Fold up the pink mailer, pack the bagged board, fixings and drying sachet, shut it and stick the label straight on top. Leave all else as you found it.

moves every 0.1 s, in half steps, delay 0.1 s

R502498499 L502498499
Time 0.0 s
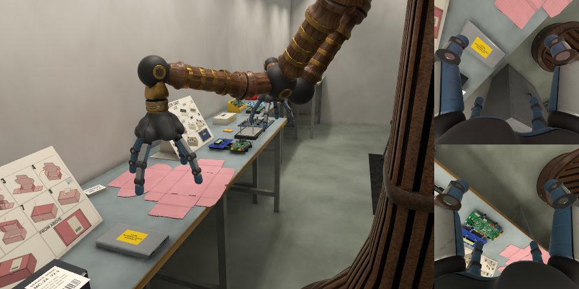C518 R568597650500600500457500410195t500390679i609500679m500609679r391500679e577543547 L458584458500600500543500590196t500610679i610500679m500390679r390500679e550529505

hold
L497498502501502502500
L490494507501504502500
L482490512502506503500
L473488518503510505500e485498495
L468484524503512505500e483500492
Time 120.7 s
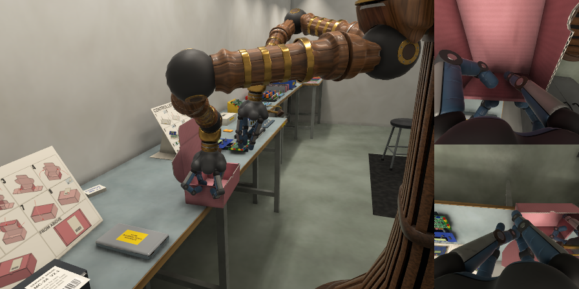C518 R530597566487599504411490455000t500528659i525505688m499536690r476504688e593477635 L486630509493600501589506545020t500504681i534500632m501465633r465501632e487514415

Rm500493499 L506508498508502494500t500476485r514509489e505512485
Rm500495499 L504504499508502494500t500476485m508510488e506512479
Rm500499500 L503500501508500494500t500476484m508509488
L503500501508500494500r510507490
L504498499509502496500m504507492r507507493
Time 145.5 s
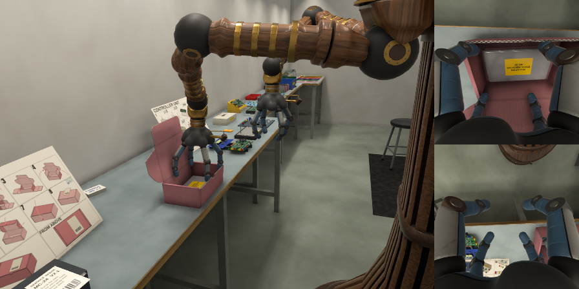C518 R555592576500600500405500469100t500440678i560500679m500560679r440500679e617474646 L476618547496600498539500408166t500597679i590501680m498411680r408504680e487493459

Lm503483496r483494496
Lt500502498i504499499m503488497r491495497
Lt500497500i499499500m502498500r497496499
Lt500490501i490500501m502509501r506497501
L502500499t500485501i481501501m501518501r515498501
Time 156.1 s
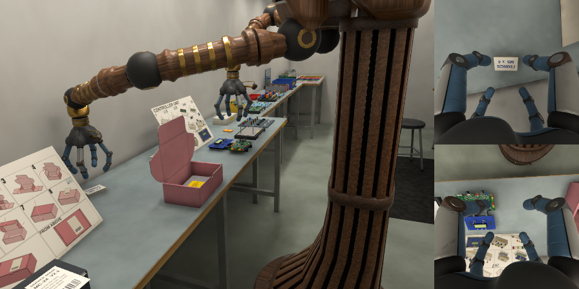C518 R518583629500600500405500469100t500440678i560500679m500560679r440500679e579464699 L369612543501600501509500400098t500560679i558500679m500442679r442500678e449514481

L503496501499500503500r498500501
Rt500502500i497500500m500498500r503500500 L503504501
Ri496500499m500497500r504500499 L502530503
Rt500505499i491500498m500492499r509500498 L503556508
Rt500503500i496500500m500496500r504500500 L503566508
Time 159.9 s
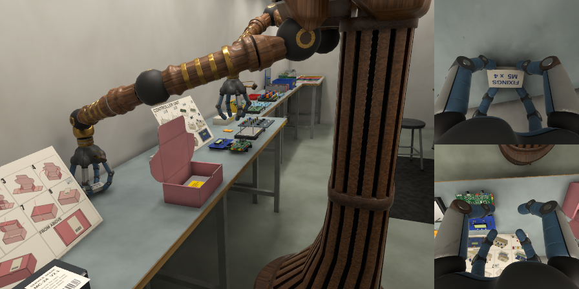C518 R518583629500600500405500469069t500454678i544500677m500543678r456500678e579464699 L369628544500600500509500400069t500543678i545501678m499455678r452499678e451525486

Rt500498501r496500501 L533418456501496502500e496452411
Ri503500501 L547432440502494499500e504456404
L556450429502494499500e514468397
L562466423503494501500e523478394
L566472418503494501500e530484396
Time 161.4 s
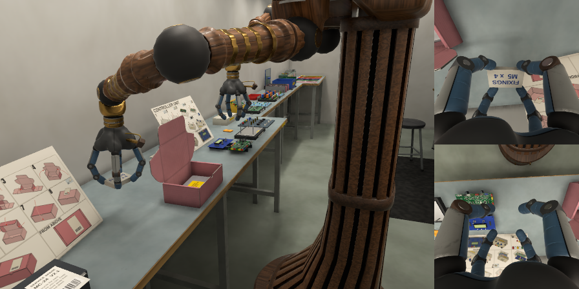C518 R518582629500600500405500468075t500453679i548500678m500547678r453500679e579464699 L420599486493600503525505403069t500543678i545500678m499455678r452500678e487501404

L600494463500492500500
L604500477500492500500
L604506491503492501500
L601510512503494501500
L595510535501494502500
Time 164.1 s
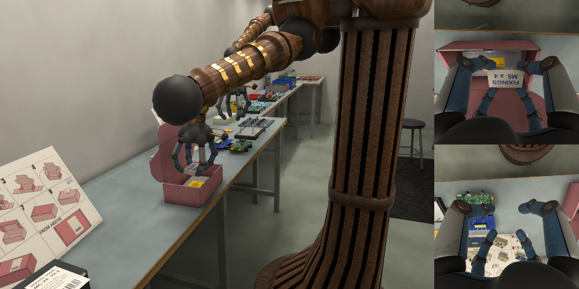C518 R518582629500600500405500469075t500453679i548500678m500547678r453500679e579464699 L474608526488599505538510408069t500543678i545500678m499455678r452500678e478527420

L483558507496500491500e487520528
L487550506498500494500
L495542503498500497500
L498536501
L498532501500500500500
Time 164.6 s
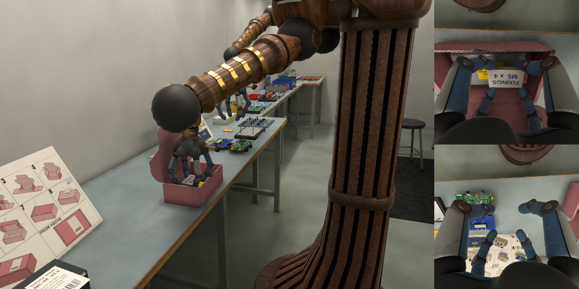C518 R518582629500600500405500469075t500453679i548500678m500547678r453500679e579464699 L470623528495600502539504408069t500543678i545500678m499455678r452500678e476533424

L500532500
L500518500
L500504500500500500500i494500498m501507498r508500498
hold
hold
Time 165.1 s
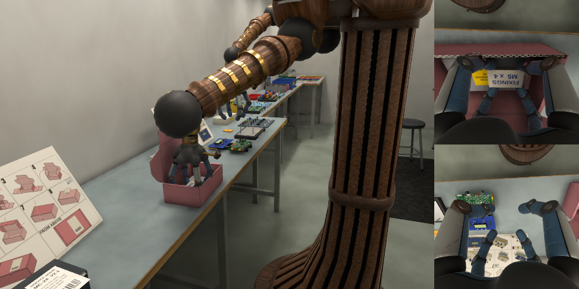C518 R518582629500600500405500469075t500453679i548500678m500547678r453500679e579464699 L470628528496600502539503408069t500543678i545501678m499455678r452499678e476535425

L502498499500500500500
Li494498498r508503498
hold
hold
Lt500496499i495497499m501506499r507503499
Lt500498499i498499499m501503499r503501499
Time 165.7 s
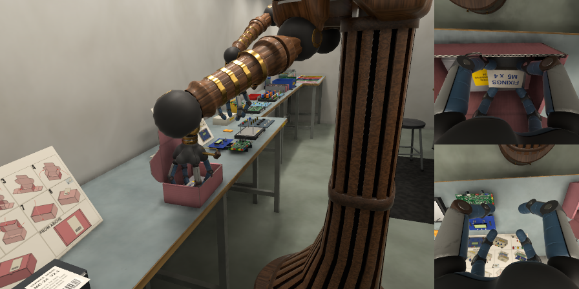C518 R518582629500600500405500469075t500453679i548500678m500547678r453500679e579464699 L470628528496600501539503408068t500543678i545501678m499455678r453499678e476535425

Lt500501500i501500500m500499500r499500500
hold
Lt500502500i502500500m500498500r498500500
Lt500503500i503500500m501498500r498501500
Lt500506500i505500500m501495500r496501500
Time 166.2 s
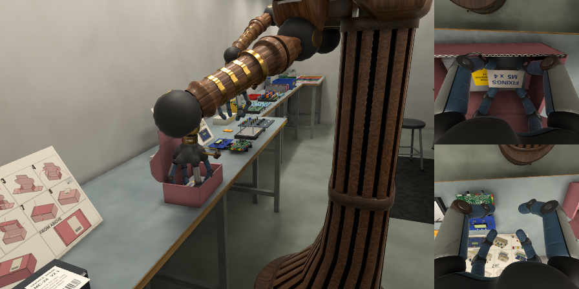C518 R518582629500600500405500469075t500453679i548500678m500547678r453500679e579464699 L470628528496600501539503408072t500544678i546502678m498453678r450498679e476535425

Lt500513501i511499501m501492500r491502500
Lt500514501i512499501m501493500r493501500
Lt500512501i512498501r497501500
Lt500508500i510499501r501501500
Li506499501r501501500
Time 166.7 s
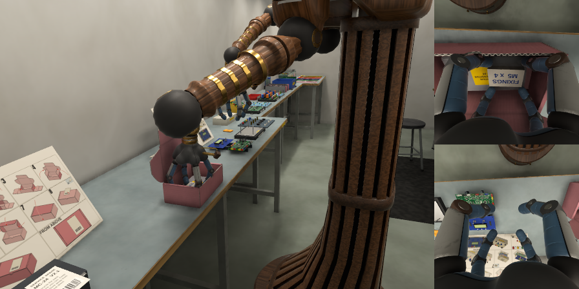C518 R518582629500600500405500469075t500453679i548500678m500547678r453500679e579464699 L469628528496600501539503408095t500559679i556500678m500445679r443499679e476535425

Lt500498500i498500501m500503500r503500500
Lt500492499i492501499m500508498r507500498
Lt500491499i490501498m500509498r509500498
R502500503 Lt500493499i491501498
R501504538500494500500 L503476501501500502500t500501501i504500501m500494502r495500501
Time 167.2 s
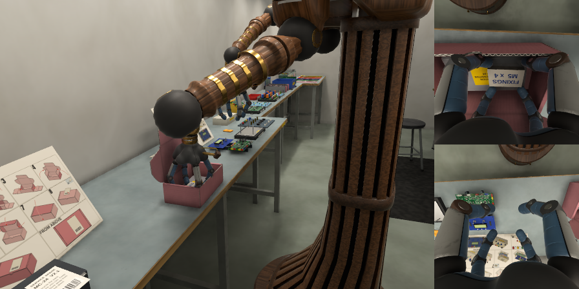C518 R518582629500600500405500468075t500453679i548500678m500547678r453500679e579464699 L470628528496600502539503408083t500554678i550500677m500452677r450500677e476535425

R501512581500488500500 L504448499502500503500i507500502
R503516603500486500500e564506520 L512426497502500506500
R503516606500486500500e559506516 L518418495502500506500
R500514605500486500500e556512516 L516426473501500504500
R500514605501484502500i499500500e548514511 L507438445501502502500
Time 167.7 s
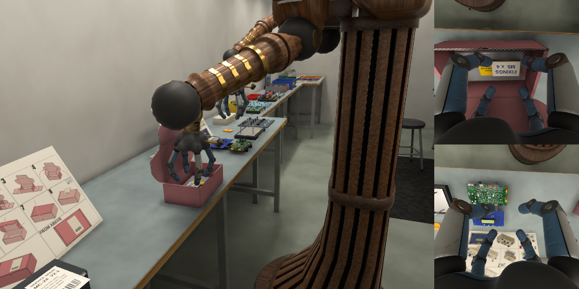C518 R518586653500600500409500458075t500453679i548500678m500547678r453500679e596466704 L472611527492600503539506408091t500555679i555500679m500445679r445500678e477526419

R499514604501484502500e543514510 L497454423
R501514603503486501500e534518508 L488468410499502498500
R499514604503486501500e526518507 L486476406498502497500
R500514605502484499500e522522507 L486476406498502497500
R500516605500484500500e517528508 L484476407498502497500
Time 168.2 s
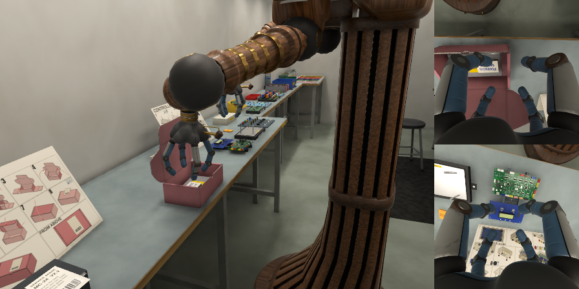C518 R517590682500600500417500445075t500453679i547500678m500547678r453500679e607471706 L470601504493600503537506407091t500556679i555500679m500445679r444500678e496511399

R500516605501486502500t500501500m500499500r501500500e514530507 L483476406498504497500
R499514604503486501500e509528506 L482476407498504497500
R499514604503484501500e506530506 L478478409498502497500
R500516605503484501500e499532506 L462480417498502497500
R500516605503486501500e496534505 L444482429498502497500
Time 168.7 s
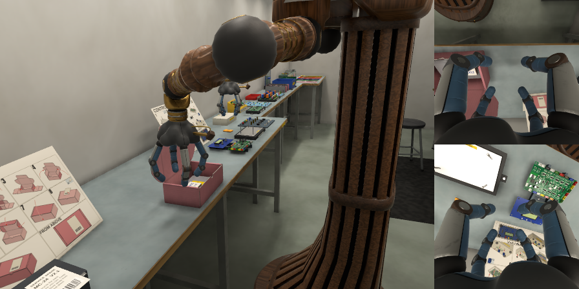C518 R517595712500600499426499433074t500453679i547500678m500547678r453500679e610480708 L464595478496600502534503406091t500556679i555500679m500445679r444500678e515498387

R497516605503486501500e486536504 L425488451497502495500
R499516604503486501500e483538504 L410492473498504497500
R497514605503484501500e478540503 L404496489498504497500
R497514605503484501500e469540501 L408500496
R499514604503486501500i499500500e464546500 L440498499
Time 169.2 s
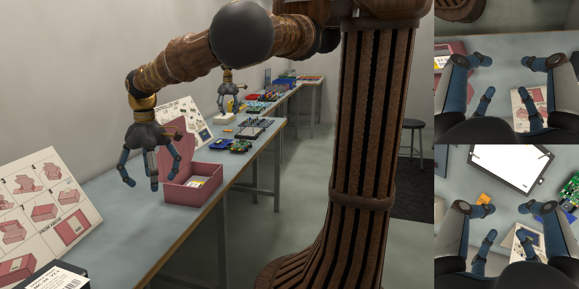C518 R516600741500600499437499422074t500454679i547500678m500547678r454500679e606490709 L441592469501600501532500405091t500556679i555500679m500445679r444500678e505496392

R500512601503486501500e457546497 L480498499498500501500
R501508564503490501500e465530497
R503502522e482510498
hold
hold
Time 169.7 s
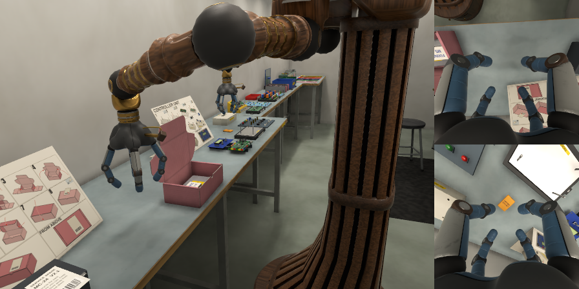C518 R516603759500600499444500417073t500454679i546500678m500547678r454500679e600497709 L436592469501600500531500405091t500556679i555500679m500445679r444500678e503496393

hold
hold
R499498498
R499496498 L502498499
R499496498
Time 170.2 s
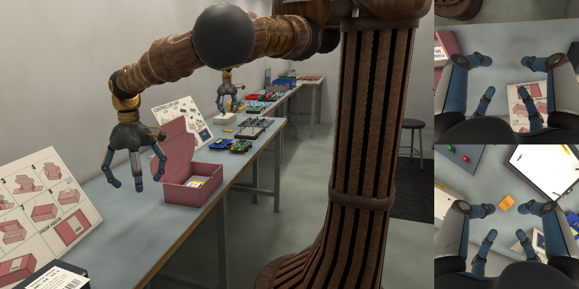C518 R515603759500600500444500417073t500454679i546500678m500547678r454500679e600496709 L435592469501600500531500405091t500556679i555500679m500445679r444500678e503496393

hold
hold
R502536499 Lt500498500i498500500m500502500r501500501
R502574499e478552495 Li497500500m500504499r502500500
R502592499e476560492 Lt500494499i492500499m500509498r508500499
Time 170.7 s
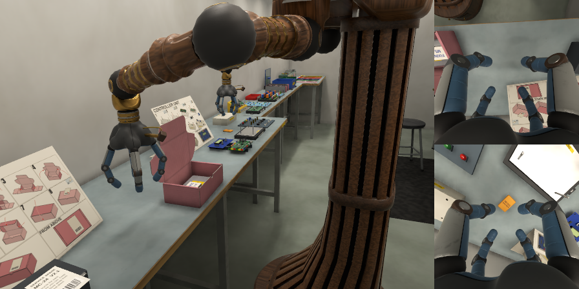C518 R515610759500600500444500417073t500454679i546500678m500547678r454500679e598502708 L435592469500600500531500405089t500554679i554500679m500446679r445500679e503496393

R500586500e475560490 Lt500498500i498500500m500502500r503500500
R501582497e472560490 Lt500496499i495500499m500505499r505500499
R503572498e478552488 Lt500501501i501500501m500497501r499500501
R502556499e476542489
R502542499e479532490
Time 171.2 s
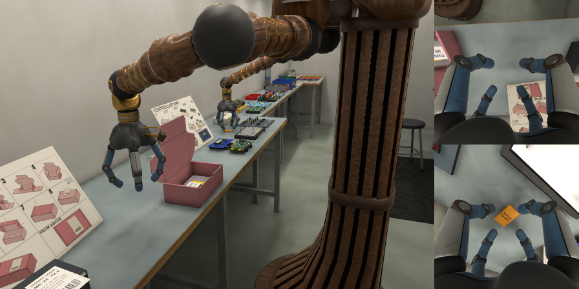C518 R515632759500600500444500417073t500454679i546500678m500547678r454500679e593516706 L435592469500600500531500405083t500552679i551500679m500449679r449500679e503496393

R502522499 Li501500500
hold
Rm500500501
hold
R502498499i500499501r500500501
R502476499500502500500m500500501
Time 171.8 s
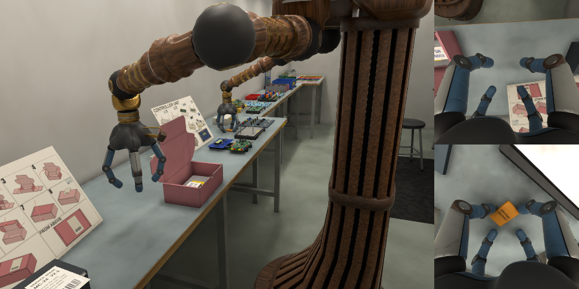C518 R515634759500600500444500417073t500453679i546500679m500546679r454500679e592518705 L435592469501600500531500405085t500552679i552500679m500448679r448500679e503496393

R502456503500508500500
R511472509500514500500
R520508508500518500500
R516528506500512500500
R506530501e481522493
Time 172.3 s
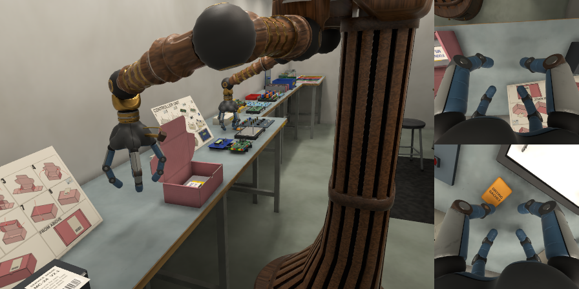C518 R518632761500600500435500424073t500454679i546500679m500546679r454500679e594517706 L435592469500600500531500405085t500552679i552500679m500448679r448500679e503496393

R502520499e482512495
hold
R499516496
Rt500497502
hold
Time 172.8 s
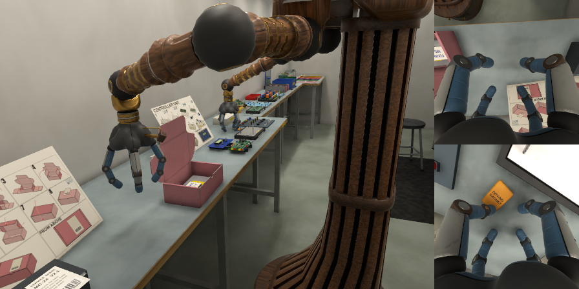C518 R518633761502600502434503425071t500456677i546499679m500546679r454500679e593516706 L435593468501600500531500405085t500552679i552500679m500448679r448500679e502496393

R496512498t500496503
R492508498
R483510499
R475510502t500497502
R471512503
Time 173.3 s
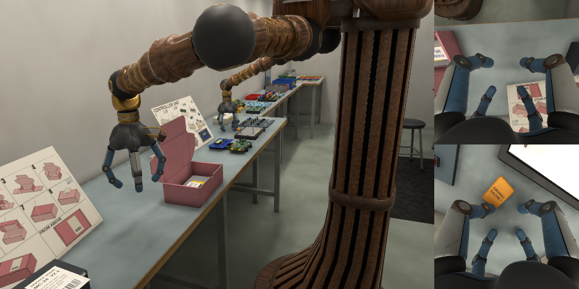C518 R515632762502600502434503425074t500453679i546499679m500546679r454500679e590517705 L435592468500600500531500405085t500552679i552500679m500448679r448500679e502496393

R471512503
R474506505t500501499
R479498504t500502499r499500500
R487498502499500503500t500502499m499501500
R497494499t500501499
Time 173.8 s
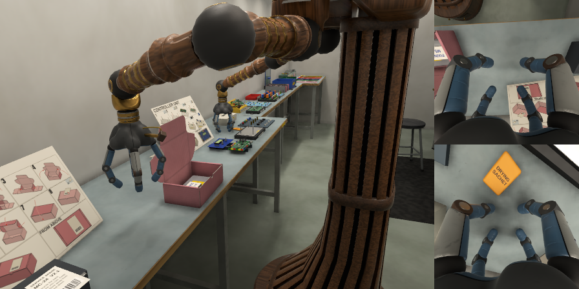C518 R508634763501600500435500424074t500453680i546499679m501546679r454500679e582521702 L435592469500600500531500405085t500552679i552500679m500448679r448500679e503496393

R503476498
R508458502500498500500e507470507
R529464515500492500500
R550484522500486500500
R558496526498484501500
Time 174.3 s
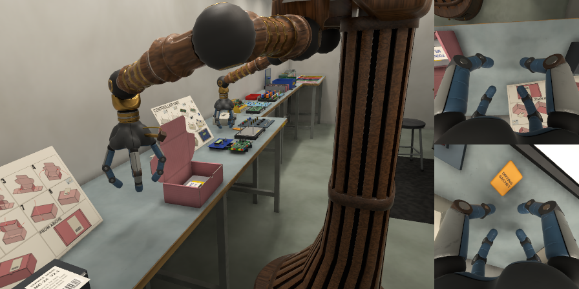C518 R513628766500600500439500421074t500453679i546499679m500546679r454500679e588516704 L435592469501600500531500405085t500552679i552500679m500448679r448500679e503496393

R556496527500486500500
R536498515500492500500
hold
R501498497i500501500
hold
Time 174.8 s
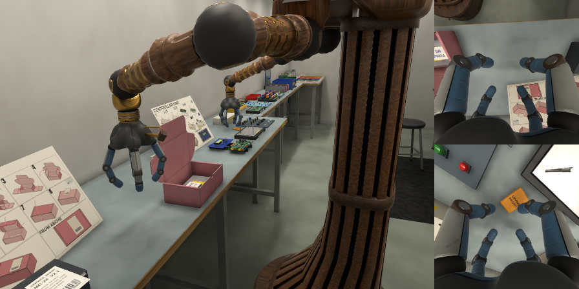C518 R520627770500600500445500417074t500453679i546500679m500546679r454500679e593516706 L435592469500600500531500405085t500552679i552500679m500448679r448500679e503496393

hold
hold
R504498499
R506498498
hold
hold
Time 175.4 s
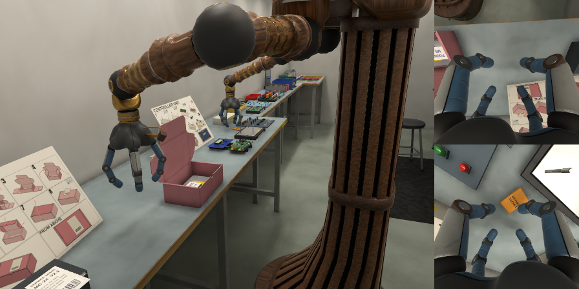C518 R521627770500600500445500417074t500453679i546500679m500546679r454500679e594516706 L435592469500600500531500405085t500552679i552500679m500448679r448500679e503496393

hold
R507500500500486500500t500499500i501500500m500501500r499500500
R511500502500472500500t500498500i502500500m500502500r498500500
R513500501500468500500e497500499
R513500501500468500500t500498500i502500500m500502500r498500500
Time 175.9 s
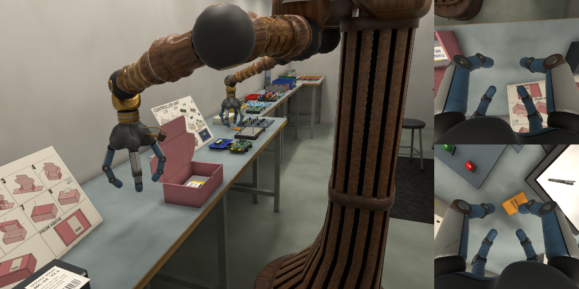C518 R523628770500600500459500409077t500452679i548500679m500548679r452500679e595516706 L435592469500600500531500405085t500552679i552500679m500448679r448500679e503496393

R513500501500468500500i502500500
R513502501500468500500t500498500i503500500m500502500r498500500
R513502501500468500500
R514500503500468500500t500498500m500502500r498500500
R514500503501468502500i501500500m500502500r498500500
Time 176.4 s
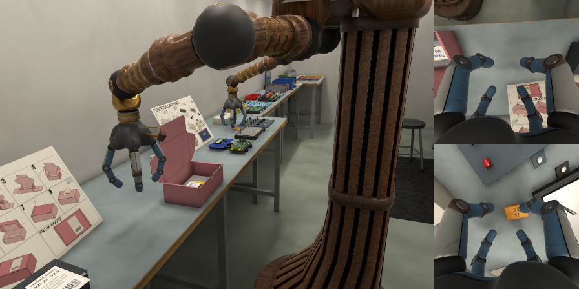C518 R526628771500600500490500401081t500449679i551500679m500550679r450500679e597517706 L435592469500600500531500405085t500552679i552500679m500448679r448500679e503496393

R513502501501470502500e501504502
R509512499500482500500e489508498
R503520498e484516494
R499526498e480522492
R500524500
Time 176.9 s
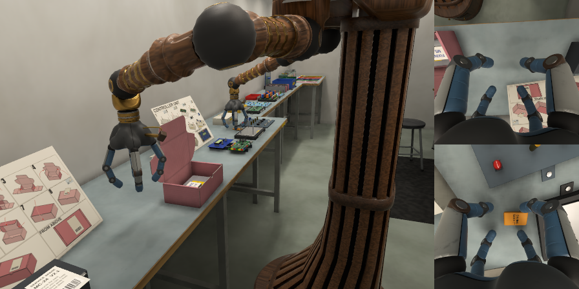C518 R527633771500600500504500400084t500448679i551500679m500552679r448500679e597520706 L435592469500600500531500405085t500552679i552500679m500448679r448500679e503496393

R502514499
hold
R503504498i501499500
hold
Rt500503500i497500500m500497500r503500500
Rt500509500i491500500m500491500r509500500
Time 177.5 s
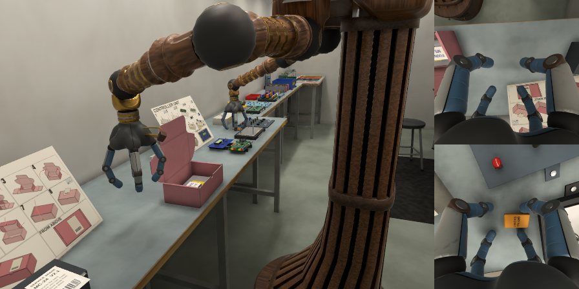C518 R527634771500600500504500400083t500449679i551500679m500551679r448500679e596521705 L435592469500600500531500405085t500552679i552500679m500448679r448500679e503496393

Rt500512500i488500500m500488500r512500500
Rt500512500i487500500m500487500r513500500
Rt500505500i493500500m500494500r512500500
Rt500504500i494500500m500495500r507500499
Rt500501500i498500499m500498499r504500499
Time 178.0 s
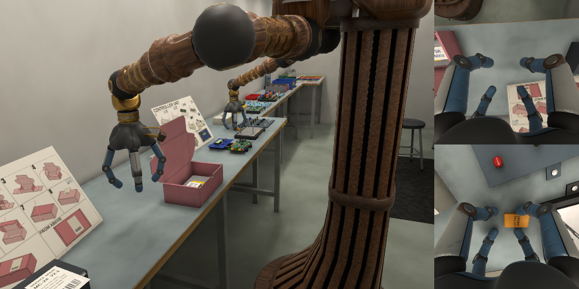C518 R527634771499600500504500400058t500462679i541500679m500539679r458500680e596521705 L435592469501600500531500405085t500552679i552500679m500448679r448500679e503496393

Rt500504499i494500498m501494498r505500498
Rt500505498i492500497m502491497r507500497
hold
hold
Ri493502498
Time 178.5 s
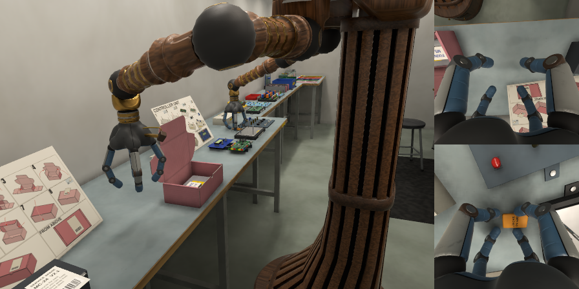C518 R527634771500600500504500400049t500468677i537498678m498536678r467500676e596521705 L435592469500600500531500405085t500552679i552500679m500448679r448500679e503496393

Rt500501500m502493498
R503498501i494502498
R501486502t500499500i496503498m502494498r499500500
R501474502t500496502i500503501m503500501r497500503
R503476501i500504501m504501501
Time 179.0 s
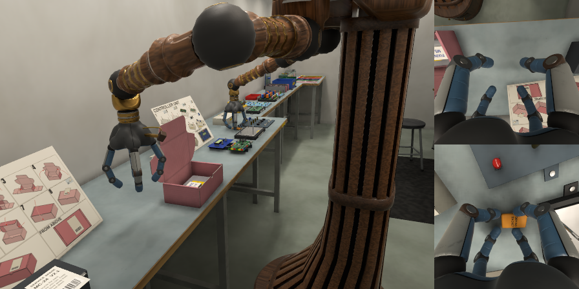C518 R527632771500600500504500400049t500467677i536497678m497535678r467500677e597519706 L435592469501600500531500405085t500552679i552500679m500448679r448500679e503496393

Ri500505501m505501501
Ri498504500r499500500
R501498497i497504500m504498500
Ri496503499m504497499
Ri495503499
